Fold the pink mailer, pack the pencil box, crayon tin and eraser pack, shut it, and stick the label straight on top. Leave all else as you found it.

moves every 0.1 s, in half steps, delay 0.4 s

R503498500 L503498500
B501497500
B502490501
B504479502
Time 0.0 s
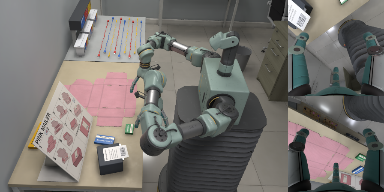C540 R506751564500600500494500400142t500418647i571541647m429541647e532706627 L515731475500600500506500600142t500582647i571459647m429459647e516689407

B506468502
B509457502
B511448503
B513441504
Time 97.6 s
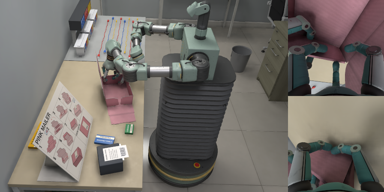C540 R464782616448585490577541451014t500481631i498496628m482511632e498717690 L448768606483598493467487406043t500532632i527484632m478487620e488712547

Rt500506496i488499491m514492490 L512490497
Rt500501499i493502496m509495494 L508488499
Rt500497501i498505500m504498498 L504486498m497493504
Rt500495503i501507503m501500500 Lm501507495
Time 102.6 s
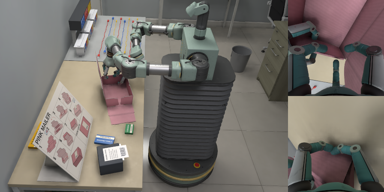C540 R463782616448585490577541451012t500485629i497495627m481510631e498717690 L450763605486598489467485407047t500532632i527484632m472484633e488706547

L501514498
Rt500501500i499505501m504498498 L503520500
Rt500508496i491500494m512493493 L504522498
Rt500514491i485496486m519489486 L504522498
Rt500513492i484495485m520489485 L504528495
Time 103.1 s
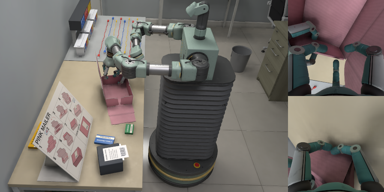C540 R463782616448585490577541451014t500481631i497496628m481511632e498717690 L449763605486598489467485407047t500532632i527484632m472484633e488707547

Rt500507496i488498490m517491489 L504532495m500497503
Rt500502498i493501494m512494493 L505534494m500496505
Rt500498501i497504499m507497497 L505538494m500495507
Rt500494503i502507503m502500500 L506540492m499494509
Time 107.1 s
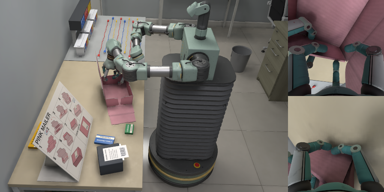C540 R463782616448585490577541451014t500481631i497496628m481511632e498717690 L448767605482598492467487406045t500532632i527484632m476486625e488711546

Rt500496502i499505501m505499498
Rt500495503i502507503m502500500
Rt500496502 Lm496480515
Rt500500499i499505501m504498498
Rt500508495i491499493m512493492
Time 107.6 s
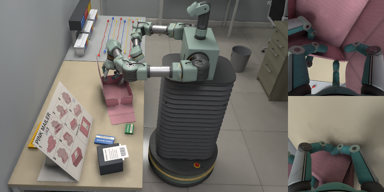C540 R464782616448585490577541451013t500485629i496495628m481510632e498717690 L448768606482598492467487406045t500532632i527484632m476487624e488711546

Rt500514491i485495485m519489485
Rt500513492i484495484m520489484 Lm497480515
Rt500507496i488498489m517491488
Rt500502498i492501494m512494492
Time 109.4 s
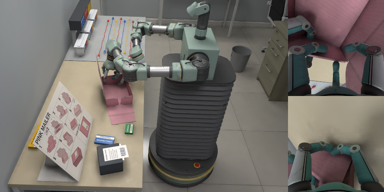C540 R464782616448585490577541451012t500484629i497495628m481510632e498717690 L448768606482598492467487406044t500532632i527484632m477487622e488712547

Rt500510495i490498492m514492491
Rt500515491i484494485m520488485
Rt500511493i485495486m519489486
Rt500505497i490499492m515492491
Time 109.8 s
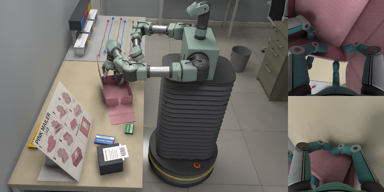C540 R463782616448585490577541451015t500480631i497497628m481511632e498717690 L447768606482598492467487406044t500532632i527484632m477487621e488712547

Rt500501500i495502497m510495495 L517554490m499480516
Rt500496502i500505501m505498498 L517556490m500480516
Rt500495502i502507503m502500499 L517560490
hold
Rt500502499i497503499m506497497
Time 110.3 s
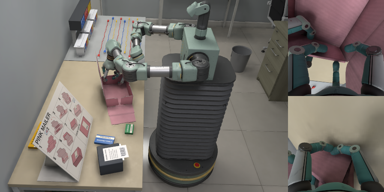C540 R464782616448585490577541451012t500485629i496495628m481510632e498717690 L447768606482598492467487406044t500532632i527484632m477487621e488712547

Rt500510495i490498492m514492491
Rt500515490i484494484m520488484
Rt500512492
Rt500506496i489498491m516491490
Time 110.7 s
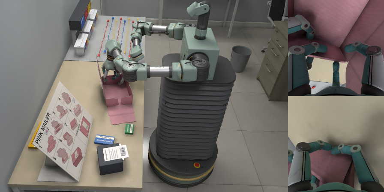C540 R463782616448585490577541451015t500480631i497497628m481511632e498717690 L447769606482598492467487406043t500532632i527484632m478487620e488712547

Rt500501499i494501496m511494494
Rt500497501i498504500m506498497
Rt500494502i502507503m502500499
Rt500496502
Rt500501500i498504500m505497497
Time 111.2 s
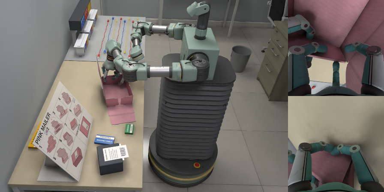C540 R464782616448585490577541451012t500485629i496495628m481510632e498717690 L447769606482598492467487406043t500532632i527484632m478487620e488712547

Rt500509495i491499492m513492491
Rt500515491i485495485m520488485 Lm499479517
Rt500511493m519489486
Rt500505497i490499492m515492491 L518540489
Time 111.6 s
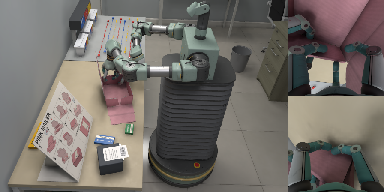C540 R463782616448585490577541451015t500480631i497497628m481511632e498717690 L447769606482598492467487406043t500532632i527484632m478488620e488712547

Rt500500499i494502497m510495495 L518522489
Rt500496502i499505501m504498498 L518508489
Rt500495502i502507503m502500499 L519498491m500480516
L516494495m499480515
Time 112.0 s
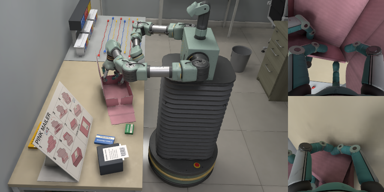C540 R464782616448585490577541451012t500485629i496495627m481510632e498717690 L447769606482598492467487406043t500532632i527484632m478487620e488712547

Rt500503498i496502498m507496496 L514490495m498487511
Rt500511494i489497491m515491490 L511486498m499486507
Rt500515491i484494485m520488485 L508484499m497496503
Rt500511494i485496487m519489487 L503476500m498510496
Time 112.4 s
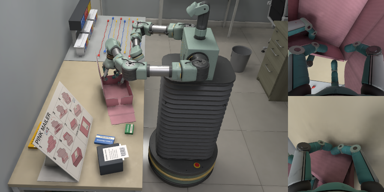C540 R463782616448585490577541451014t500481631i497496628m481511632e498717690 L448766605484598491468486406047t500532632i527484632m477480630e488710547

Rt500505497i490499492m515492491 Lm498513494
Rt500501500i494502497m510495495 Lm499509495
Rt500496501i499505501m504498498 Lm498506497
Rt500495502i502507503m501500500 Lm499504499
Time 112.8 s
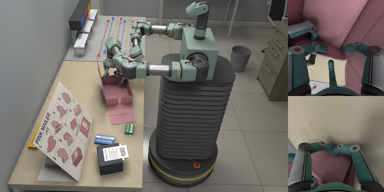C540 R463782616448585490577541451012t500485629i496495627m481510631e498717690 L449763605486598489467485407051t500532632i527484632m475472638e488707547

hold
Rt500499500i500505501m503498498
Rt500508496i492500494m512493493
Rt500514491i486496486m519489486
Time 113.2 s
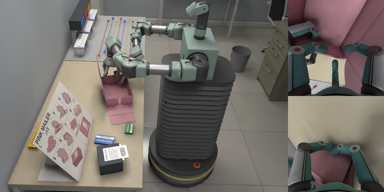C540 R463782616448585490577541451014t500482631i497495628m481510632e498717690 L450763605486598489467485407048t500532632i527484632m473483632e488706547

Rt500513492i484495485m520488485
Rt500507495i487497489m517491488
Rt500503499i492500495m512494493
Rt500498501i497504499m507497497
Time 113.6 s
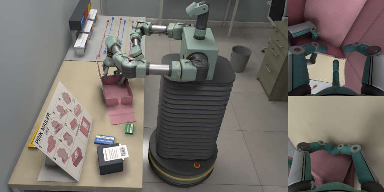C540 R463782616448585490577541451012t500484630i497496627m481510631e498717690 L450763605486598489467485407047t500532632i527484632m473484632e488706547

Rt500494503i502507503m502500500
Rt500495502
Rt500499500i500505501m503498498
Rt500508496i492500495m511493493
Rt500514491i486496487m518489486
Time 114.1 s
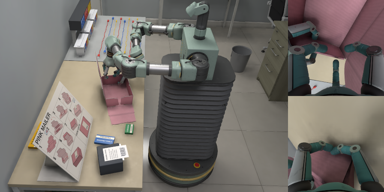C540 R463782616448585490577541451013t500483630i497495628m481510632e498717690 L450763605486598489467485407047t500532632i527484632m473484632e488706547

Rt500513491i484495485m520488485
Rt500507495i488498490m516491489
Rt500502498i492501495m512494493
Rt500498501i497504500m507497497
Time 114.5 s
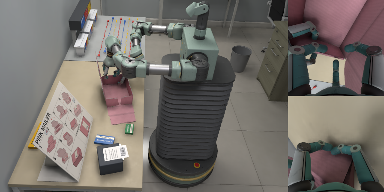C540 R463782616448585490577541451012t500484630i497496627m481510631e498717690 L450763605486598489467485407047t500532632i527484632m473484632e488706547

Rt500495503i502507504m502500500
Rt500496502i502507503
hold
Rt500505497i495502497m508495495
Rt500512493i488497490m516491489
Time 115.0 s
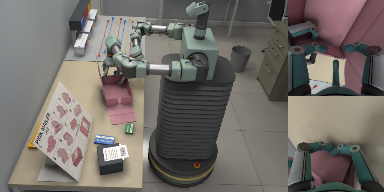C540 R463782616448585490577541451014t500483630i497495628m481510632e498717690 L450763605486598489467485407047t500532632i527484632m473484632e488706547

Rt500515491i484495485m520488485
Rt500510494i486496487m518490486
Rt500505497i490499492m514492491
Rt500500499i495502497m509495495
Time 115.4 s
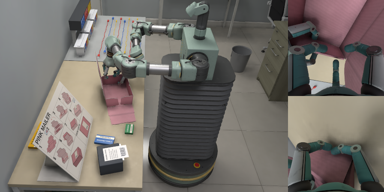C540 R463782616448585490577541451013t500483630i497496627m482511632e498717690 L449763605486598489467485407047t500532632i527484632m473484632e488706547

Rt500496502i500505502m504499499
Rt500495502i502507503m501500499
Rm501500500
Rt500503498i496503498m507496496
Rt500511494i489498491m515491490
Rt500515491i484495485m520488485
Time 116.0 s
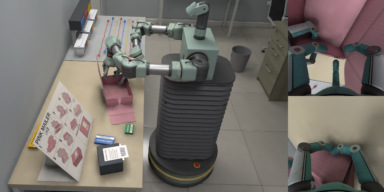C540 R463782616448585490577541451014t500482630i497496628m481511632e498717690 L450763605486598489467485407047t500532632i527484632m473484632e488706547

Rt500511494i485496487m519489486
Rt500505497i490499492m515492491
Rt500501500i494502497m510495495
Rt500496501i499505501m504498498
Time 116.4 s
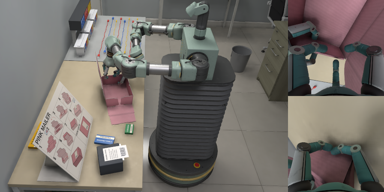C540 R463782616448585490577541451013t500484629i497496627m481511631e498717690 L450763605486598489467485407047t500532632i527484632m473484632e488706547

Rt500495502i502507503m502500499
hold
Rt500501500i499505501m504498498
Rt500508496i491499494m512493493
Rt500514491i485495486m519488486
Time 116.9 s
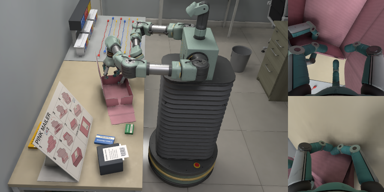C540 R463782616448585490577541451013t500483630i497495628m481510632e498717690 L450763605486598489467485407047t500532632i527484632m473484632e488706547

Rt500513492i485495485m520488485
Rt500507495i488498490m517491489
Rt500503498i493501495m512494493
Rt500498501i497504500m507497497
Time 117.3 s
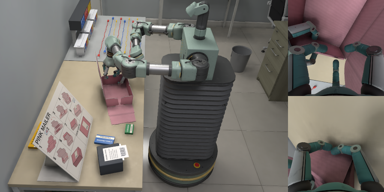C540 R463782616448585490577541451013t500483630i497496627m481511631e498717690 L450763605486598489467485407047t500532632i527484632m473484632e488706547

Rt500495502i502507503m502500500
hold
hold
Rt500505497i495502497m508495495
Rt500512493i488497490m516490489
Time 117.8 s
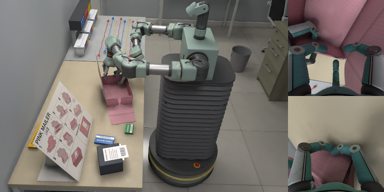C540 R463782616448585490577541451014t500483630i497495627m481510631e498717690 L450763605486598489467485407047t500532632i527484632m473484632e488706547

Rt500515491i484495485m520488485
Rt500510494i486496487m519490486
Rt500505497i490499492m514492491
Rt500500499i495502497m509495495
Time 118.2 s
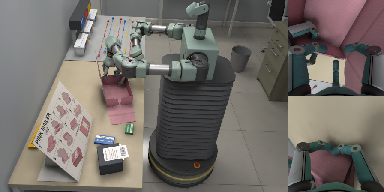C540 R463782616448585490577541451013t500483630i497496627m482511631e498717690 L449763605486598489467485407047t500532632i527484632m473484632e488706547

Rt500496502i500505502m504499499
Rt500495502i502507503m501500499
Rm501500500
Rt500501500i499504501m504498498
Rt500509496i491499494m512493493
Rt500515491i485495486m519488486
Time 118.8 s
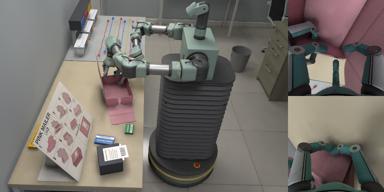C540 R463782616448585490577541451013t500483630i497495627m481510632e498717690 L450763605486598489467485407047t500532632i527484632m473484632e488706547

Ri485495486m520488485
Rt500508495i488498490m517491489
Rt500503498i493501495m512494493
Rt500499500i498504500m507497497
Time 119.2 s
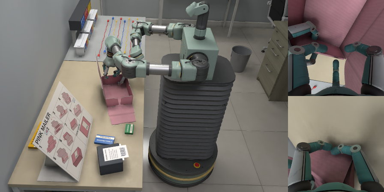C540 R463782616448585490577541451013t500483630i497496627m481511631e498717690 L450763605486598489467485407047t500532632i527484632m473484632e488706547

Rt500495502i502507503m502500500
hold
Ri501506503
Rt500505497i494501497m509494495
Rt500512492i487497489m516490488
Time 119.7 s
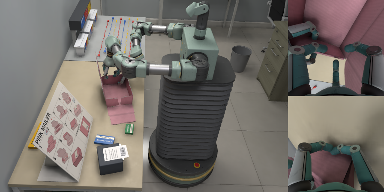C540 R463782616448585490577541451013t500483630i497495627m481510632e498717690 L450763605486598489467485407047t500532632i527484632m473484632e488706547

Rt500515491i484495485m520488485
Rt500510494i486497487m518490486
Rt500505497i491500493m514493491
Rt500500499i496503498m509496495
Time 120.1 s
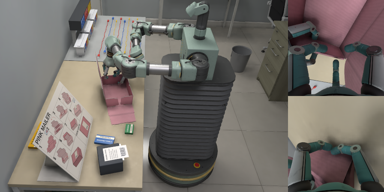C540 R463782616448585490577541451013t500483630i497496628m482511632e498717690 L450763605486598489467485407047t500532632i527484632m473484632e488706547

Rt500496502i500506502m503499499
Rt500495502i502507503m501500499
L502498497500498500500
Rt500502499i497503500m506497497 L507496487500494500500
Rt500510494i490498492m514492491 L510498480500490500500
Rt500515491i485495485m520488485 L510504480500490500500
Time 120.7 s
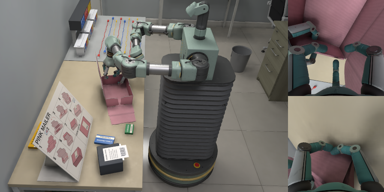C540 R463782616448585490577541451014t500482630i497496628m481511632e498717690 L450763605486598489467485407047t500532632i527484632m473484632e488706547

L505514489
Rt500506496i489498491m516491490 L504522495
Rt500502499i494501496m511494494 L501526498
Rt500497501i499505500m505497497 L502528497
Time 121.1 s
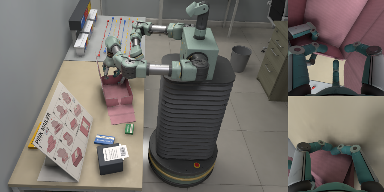C540 R463782616448585490577541451013t500483630i496496627m481511631e498717690 L450763603487598489469485406047t500532632i527484632m473484632e488706546

Rt500495502i502507503m502500499 L502532497m499499503
Rt500496502m501499500 L504536495m498498505
L505540494m497496507
Rt500506497i494501496m510494494 L505542494
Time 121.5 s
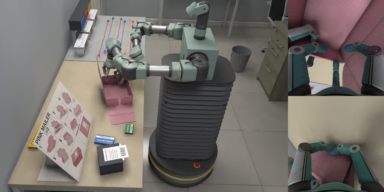C540 R464782616448585490577541451013t500485629i496495627m481510632e498717690 L450765602486598489472485405046t500532632i527484632m474485630e488708545

Rt500513492i487496488m518489487 L506544492m495493510
Rt500514491i485494485m520488484 L506544492m494492512
Rt500509495i487497489m518490487 Lm494491514
Rt500504498i491500494m513493492 Lm493489515
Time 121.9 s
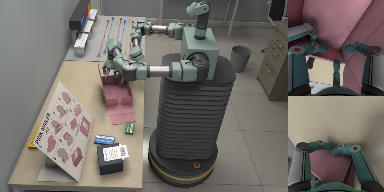C540 R463782616448585490577541451015t500480631i497497628m481512632e498717690 L450766603485598490472486405045t500532632i527484632m475488626e488710544

Rt500499500i496503498m508496495 Lm491488516
Rt500495502i501506503m503499499 Lm491487516
Rt500495502i502507503m502500499 Lm491486516
Rt500497501 Lm491485516
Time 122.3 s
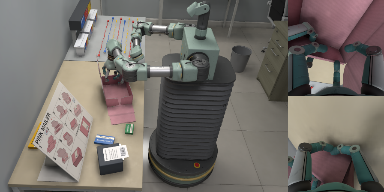C540 R464782616448585490577541451012t500485629i496495627m481510632e498717690 L450767603483598491472487405044t500532632i527484632m476489624e488710544

Rt500503499i497503499m507496496
Rt500511494i489498491m514491490 Lm491484515
Rt500515491i484494485m520488484
Rt500511493i485496486m519489485 Lm490484515
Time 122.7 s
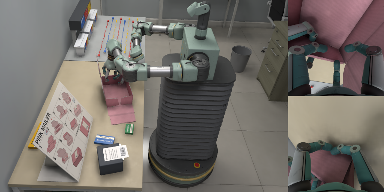C540 R464782616448585490577541451015t500481631i497496628m481511632e498717690 L450767603483598492472487405044t500532632i527484632m476489625e488710544

Rt500506496i490499492m515492490 Lm490484515
Rt500501499i495502496m510495494
Rt500497501i500505501m504498498 Lm490483514
Rt500495502i502507503m502500499 Lm489483514
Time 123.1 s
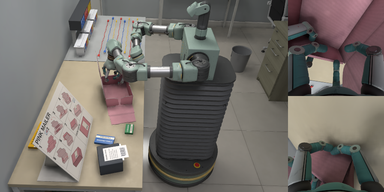C540 R464782616448585490577541451012t500485629i496495627m481510632e498717690 L449766603483598492472487405044t500532632i527484632m477488626e488710544

hold
Rt500499500i499505501m503498498 Lm489483514
Rt500508496i492500495m511493493
Rt500514492i485496487m518489486 Lm489483514
Rt500514492i484495485m520488485
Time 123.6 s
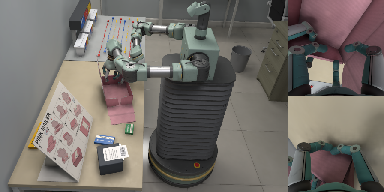C540 R464782616448585490577541451014t500482631i497496628m482511632e498717690 L449766603483598492472488405044t500532632i527484632m477487626e488710544

Rt500508495i487498489m517490488
Rt500503498i492501494m512493492
Rt500499500i497504498m507496496
Rt500495502i502507502m501500499 Lm489483513
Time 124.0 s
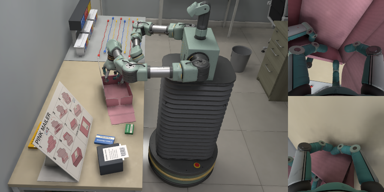C540 R464782616448585490577541451012t500485629i496495628m482510632e498717690 L450767603483598492473488405045t500532632i527484632m476486627e488711543

Ri501507503
Rm501499499
Rt500504498i495502498m507495496
Rt500511493i488498490m515490489
Rt500515490i484495484m520488484 Lm488485513
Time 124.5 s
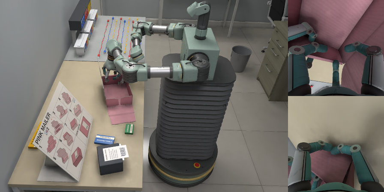C540 R463782616448585490577541451014t500481631i497496628m482511632e498717690 L449767603483598492473488405045t500532632i527484632m476486627e488711543

Rt500511493i485496486m519489485
Rt500505497i490499492m514492491
Rt500501499i494502496m509495494
Rt500497502i499505501m504498498 Lm488486513
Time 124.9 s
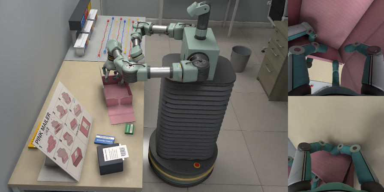C540 R464782616448585490577541451012t500484629i497495628m482510632e498717690 L450767603483598493473488405045t500532632i527484632m476485627e488711543

Rt500495502i501507502m501499499
Ri501507503
Rm501499499 Lm488486514
Rt500506497i493501496m510494494 Lm488487514
Rt500513492i486497488m517489487
Rt500515491i484495484m520488484 L507540493
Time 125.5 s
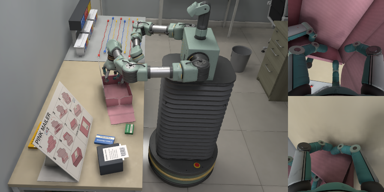C540 R464782616448585490577541451014t500482631i497496628m482511632e498717690 L450767603483598493472488405045t500532632i527484632m476485627e488711543

Rt500509495i486497488m517490487 L506538492
Rt500504498i491500493m513493492 L506532492
Rt500499500i496503498m508496496 L505524494
Rt500495502i501506502m502499499 L505518494
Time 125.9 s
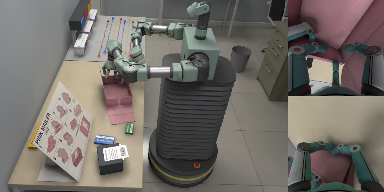C540 R464782616448585490577541451012t500484629i497495628m482511632e498717690 L450767603483598493472488405045t500532632i527484632m476486627e488711543

Rt500495502i501507503m501499499 L506512495
R500502500 L505504496m487489510
Rt500503499i497503499m505496497 L504494498m487490509
Rt500510495i490498492m513491491 L505480496m487491508
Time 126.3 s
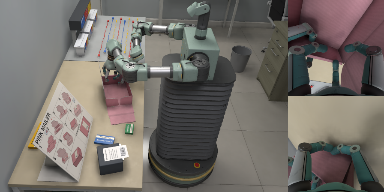C540 R464782616448585490577541451013t500483630i497495628m482511632e498717690 L450766602484598492472488405045t500532632i527484632m476484630e488710543

Rt500515490i484495484m520488484 L504466491
Rt500512492m520489485 L526452472m491495503
Rt500507496i489499491m516492490 L558444448497502500500m496499500
R505500504502504501500t500502499i494502496m511494494 L580444427500516500500m506507494
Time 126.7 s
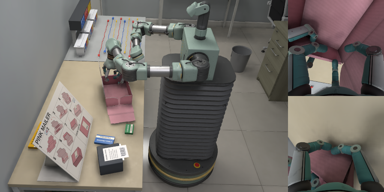C540 R463782616448585490577541451015t500480631i497496628m482511632e498717690 L450765602486598491472487405048t500532632i527484632m474481634e488708543

R509500511502510501500t500498502i499505501m505497498e498492499 L578454416503540500500m509509493
R511500518502514501500t500495502i502507503m501499499e497482498 L556466422504564498500
R514502522500518500500e495472496 L531478434504582498500m504504497
R514502525500518500500e497476498 L514486446504590498500
